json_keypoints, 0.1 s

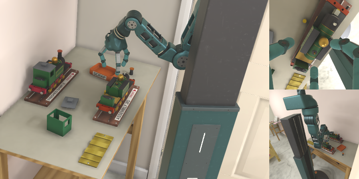R 150 338 176, 2 -8 -100, -43 -90 6, 77, tips 0 -51 152, 38 22 153, -39 23 153. Base. Camera -1364 559 1013, 83 -18 -52, -13 -98 12
{"arm": {"points": [147.2, 346.8, 295.8, 170.7, 381.2, 173.3, 128.7, 293.8, 179.2], "thumb": [0.0, -51.2, 152.5], "index": [38.0, 21.9, 152.8], "middle": [-39.5, 22.8, 152.7]}, "base": [0.0, 0.0, 0.000]}

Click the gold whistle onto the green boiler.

{"arm": {"points": [195.7, 379.5, 274.0, 195.8, 397.4, 149.4, 160.2, 331.4, 163.2], "thumb": [0.0, -40.2, 152.5], "index": [27.0, 15.9, 152.8], "middle": [-28.5, 16.8, 152.7]}, "base": [-0.1, 0.0, 0.000]}
